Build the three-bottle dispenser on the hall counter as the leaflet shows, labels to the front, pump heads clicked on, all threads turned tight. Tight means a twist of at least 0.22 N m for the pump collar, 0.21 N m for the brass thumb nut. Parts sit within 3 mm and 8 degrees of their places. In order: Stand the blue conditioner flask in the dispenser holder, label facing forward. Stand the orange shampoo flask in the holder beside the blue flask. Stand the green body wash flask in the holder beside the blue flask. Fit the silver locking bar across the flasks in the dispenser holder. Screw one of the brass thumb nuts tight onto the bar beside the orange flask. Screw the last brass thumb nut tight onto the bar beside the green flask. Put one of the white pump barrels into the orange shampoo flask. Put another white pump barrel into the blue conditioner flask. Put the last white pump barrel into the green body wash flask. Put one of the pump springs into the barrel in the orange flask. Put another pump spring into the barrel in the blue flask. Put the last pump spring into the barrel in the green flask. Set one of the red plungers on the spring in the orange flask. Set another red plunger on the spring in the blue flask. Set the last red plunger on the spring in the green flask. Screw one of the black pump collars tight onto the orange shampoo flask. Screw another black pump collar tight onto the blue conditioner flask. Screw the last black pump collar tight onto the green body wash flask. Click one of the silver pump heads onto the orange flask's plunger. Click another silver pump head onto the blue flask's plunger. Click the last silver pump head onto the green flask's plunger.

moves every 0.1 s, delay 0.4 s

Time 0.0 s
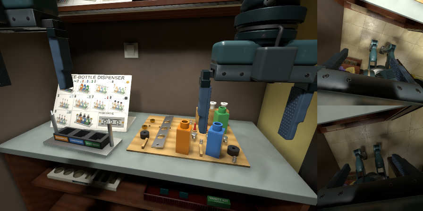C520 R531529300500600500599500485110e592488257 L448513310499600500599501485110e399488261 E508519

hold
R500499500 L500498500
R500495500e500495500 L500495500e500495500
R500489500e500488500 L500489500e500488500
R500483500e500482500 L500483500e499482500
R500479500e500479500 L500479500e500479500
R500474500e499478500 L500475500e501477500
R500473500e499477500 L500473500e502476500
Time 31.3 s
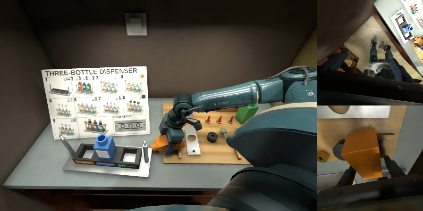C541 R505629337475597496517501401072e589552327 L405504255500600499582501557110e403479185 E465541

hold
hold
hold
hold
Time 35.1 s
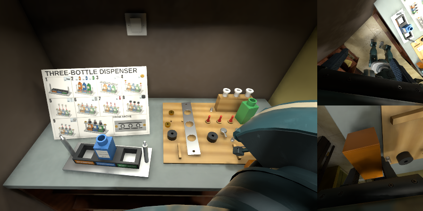C541 R596629308545590499503500600050e620532276 L405504255500600499582501557110e403479185 E465541

R500501500
R500502500
R500503500
R500504500
R500504500
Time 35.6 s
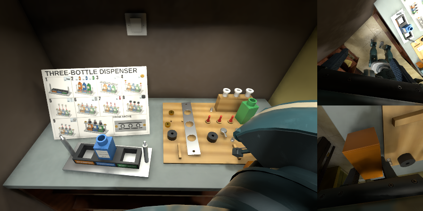C541 R596629309544590499503500600050e620532276 L405504255500600499582501557110e403479185 E465541

R500504500
R500504500
R500504500
R499504500
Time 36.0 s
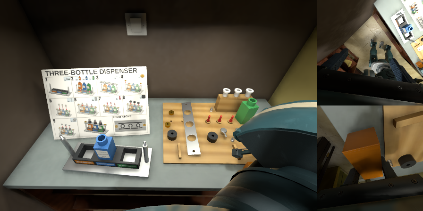C541 R596631309544590499503500600050e620532277 L405504255500600499582501557110e403479186 E465541

R500499500
hold
hold
hold
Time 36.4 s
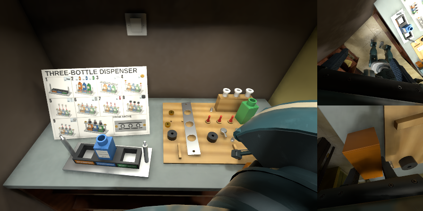C541 R596632309544590499503499600050e620533279 L405504255500600500582501557110e403479186 E465541

hold
R500500500
R500500500500501501510
R500500500500501501506
R500500500500500500500
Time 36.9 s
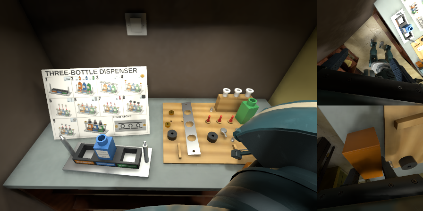C541 R596631309544590499503500600050e620532278 L405504255500600499582501557110e403479186 E465541

hold
R499500499500500504500
R499499499500500511500
R499498499500500516500
R500498500500500518500
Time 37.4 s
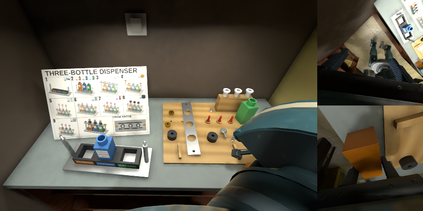C541 R596632309544590499504500600056e620532278 L405504255500600499582501557110e403479186 E465541

R499499500501500518500
R499500500501500518500
R499500500501500518500e497493480
R499500500500500518500
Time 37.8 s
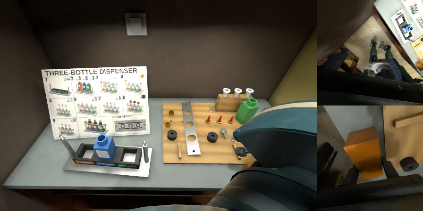C541 R596631309529596499504500600056e620528267 L405504255500600499582501557110e403479186 E465541

R498500499500499518500e497490493
R498500499501499518500
R499500500501500518500e499499493
R499500500500500518500e501506492
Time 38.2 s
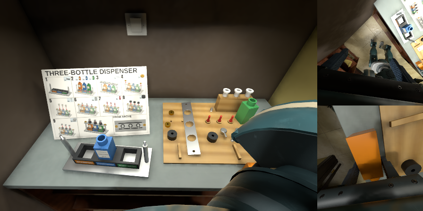C541 R595631309503600500504500600056e619524258 L405504255500600499582501557110e403479186 E465541

R498501499500500518500e501510494
R497501500501500519500e502514493
R498500500501500519500e502516495
R498499500500500519500e502516496
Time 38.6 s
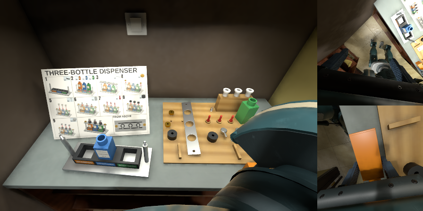C541 R595631309478598501504500600056e619524256 L405504255500600499582501557110e403479186 E465541

R498500499500500518500
R498500500501500518500
R499500500501500514500
hold
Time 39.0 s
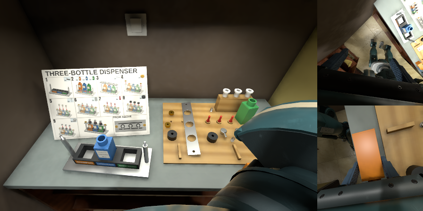C541 R595631309453588502504500600056e619530254 L405504255500600500582501557110e403479185 E465541

hold
hold
R500500500500500500490
hold
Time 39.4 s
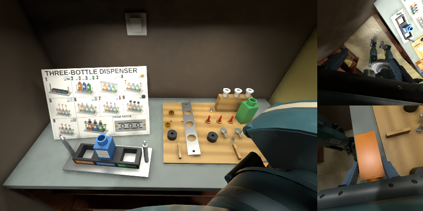C541 R594631309435576503504499600056e620538252 L405504255500600499582501557110e403479186 E465541

hold
hold
hold
hold
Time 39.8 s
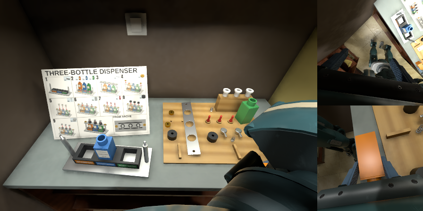C541 R594630309435576503504500600051e620538252 L405504255500600499582501557110e403479186 E465541

R500485500e500482506
R500468500e498462507
R500451500e494450504
R501443501500500497500e488446498
R503454504499500484500e482440501
R505473508499499471500
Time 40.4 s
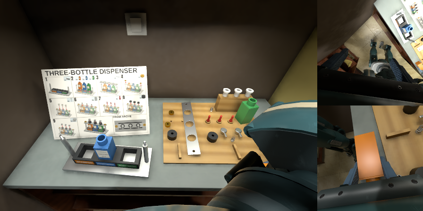C541 R594627309435576503504500600050e619530254 L405504255499600499582501557110e403479185 E465541

R507489510501492466500
R507497511502484467500
R505501510503474476500
R503501508504467484500e490487522
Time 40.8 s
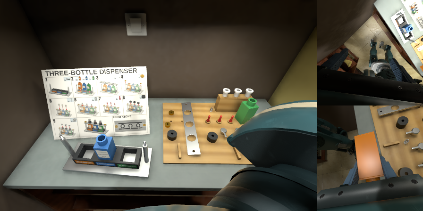C541 R595608310447585502504500600050e612506256 L405504255499600500582501557110e403479186 E465541

R503500507504462490500e497497509
R502500506504461494500e501501503
R501500506503460496500e503504500
R501500506503460497500e504506497
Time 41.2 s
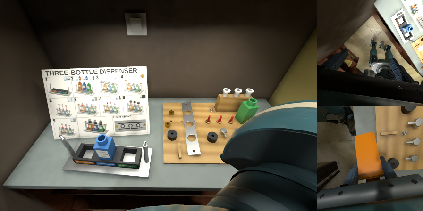C541 R597606314486599497476500597050e605493269 L405504255499600499582501557110e403479185 E465541

R500500506502460498500e505507495
R500500505502460499500e506508495
R499500505501460500500e507509495
R500500505501460500500e506509495
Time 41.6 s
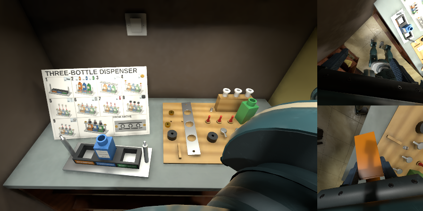C541 R598607316496600498433499574050e605493269 L405504255500600500582501557110e403479186 E465541

R500500505500460500500e506509496
R500500504500460500500e505509496
R499500505501459501500e505509495
R499500505502460501500e505509494
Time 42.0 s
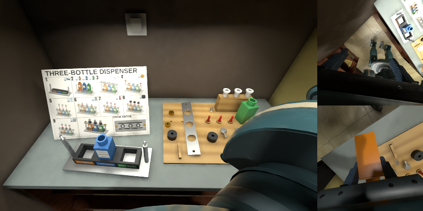C541 R597607318499600500402499518050e608497267 L405504255500600499582501557110e403479186 E465541

R499499506502459501500e506510494
R498500505502460502500
R498500506503460504500
R497500506504460506500
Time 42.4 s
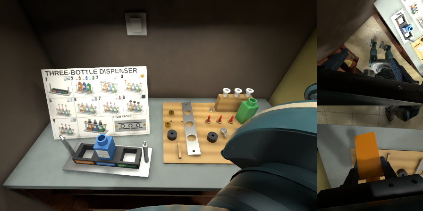C541 R597606320498600501408499461050e611501265 L405504255500600499582501557110e403479186 E465541

R497500506504461509500
R496500506504463513500e511528488
R494500507505469521500e513538488
R491499507505478528500e513545491
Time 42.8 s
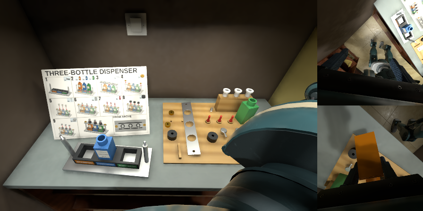C541 R597607323494600503438499421050e613504263 L405504255500600499582501557110e403479185 E465541

R490498508504488535500
R489499508503495537500
R491508507502499532500
R494519505501500523500
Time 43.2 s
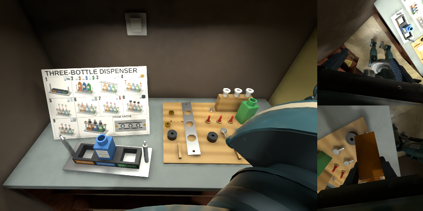C541 R595606326468595503489499401050e618521257 L405504255500600499582501557110e403479186 E465541

R497523502500500512500
R499522501
R500513500
hold
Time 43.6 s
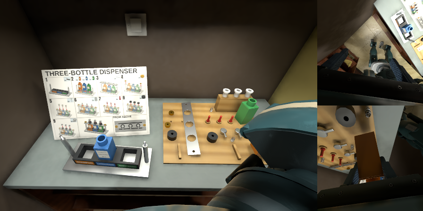C541 R591607329431572503496500400050e620535259 L405504255500600500582501557110e403479185 E465541

hold
hold
R500500500
R500502500
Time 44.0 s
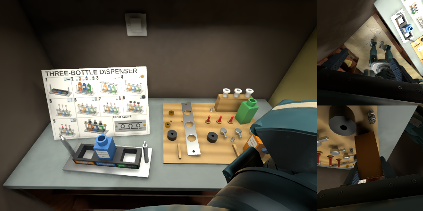C541 R590615330424564503496500400050e621542263 L405504255500600500582501557110e403479185 E465541

R500503500
R500504500
R500504500
R500504500
R500504500
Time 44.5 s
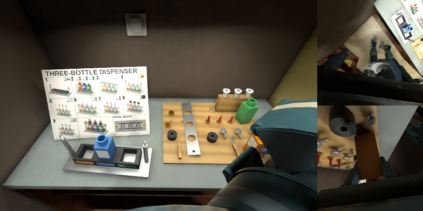C541 R591616329424565503496500400050e621542263 L405504255500600499582501557110e403479185 E465541

R500504500
R500500500
hold
hold
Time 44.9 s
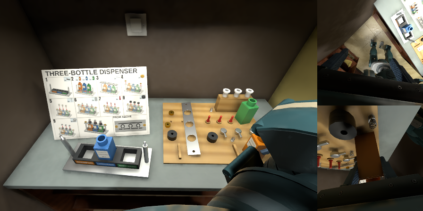C541 R591617329424564503496500400050e621543264 L405504255500600500582501557110e403479186 E465541

hold
hold
hold
R500500500500500501512
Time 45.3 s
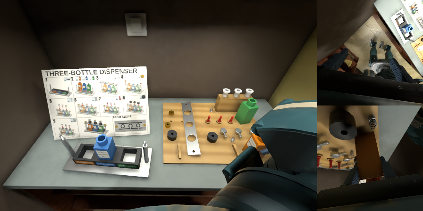C541 R591617329424565503496500400050e621543264 L405504255500600500582501557110e403479185 E465541

hold
hold
hold
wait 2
R500486500
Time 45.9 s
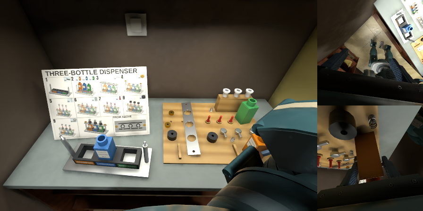C541 R591617329423564503496500400062e621543264 L405504255500600499582501557110e403479185 E465541

R500471500500500499500
R500455500500500497500
R500449500500500494500
R499461500499499482500e496465487
R498480500499500469500
R497495501499501463500
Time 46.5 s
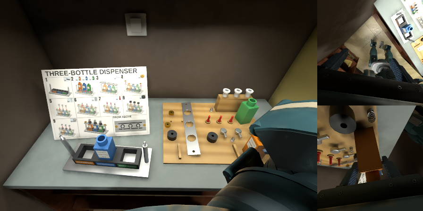C541 R591610329424565503496500400062e621538261 L405504255500600499582501557110e403479185 E465541

R497500501498505464512
R494501502497513467500
R490501502496522472500e486461524
R487500501496530481500
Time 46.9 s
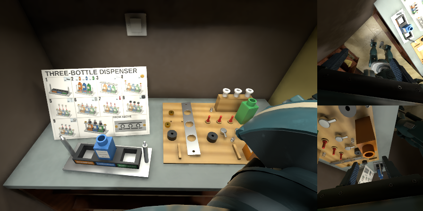C541 R590597329442582502496500400062e619526257 L405504255499600499582501557110e403479186 E465541

R485500500496536488500
R485500500497538494500
R484500500498538497500
R483500500499539499500
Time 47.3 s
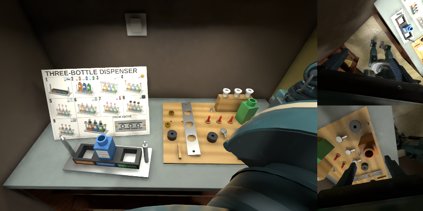C541 R587597330490599502474500403074e613504267 L405504255499600499582501557110e403479185 E465541

R483500500500539500500
R484500500500539500500
R484501500500538500500
R484503501500536500500
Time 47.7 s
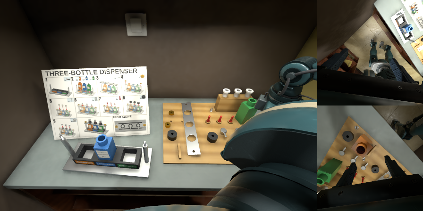C541 R580597329499600500428500430074e609499275 L405504255499600500582501557110e403479185 E465541

R486504501500531500500e499501511
R492503500500519501500e500502506
Re500501501
R500500500500501500500
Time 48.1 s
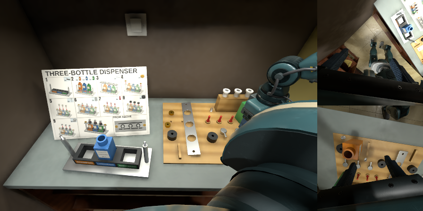C541 R574597329499600500404499471074e607497278 L405504255500600500582501557110e403479185 E465541

R500500500
hold
hold
hold
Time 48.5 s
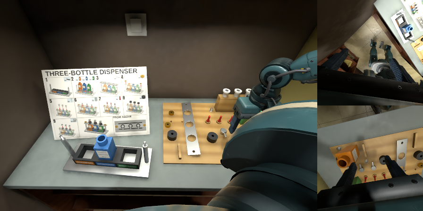C541 R570599329499600500400499500074e607498282 L405505255500600500582501557110e403479185 E465541

Re504506497
Re511515493
Re516523492
Re516526492
Re515527492
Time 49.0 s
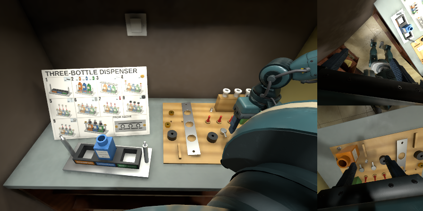C541 R570599329499600500400499500074e607498282 L405504255500600500582501557110e403479185 E465541

Re513527493
Re512526493
R500501500500501500500e510526494
Re509528495
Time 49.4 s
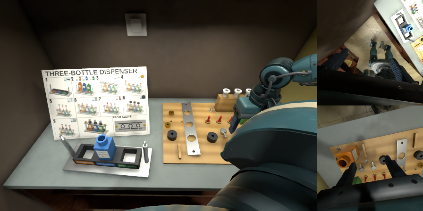C541 R570598330499600500400499500074e613509278 L405504255500600500582501557110e403479185 E465541

Re508527495
R500500500e507527495
Re506526495
Re504527497
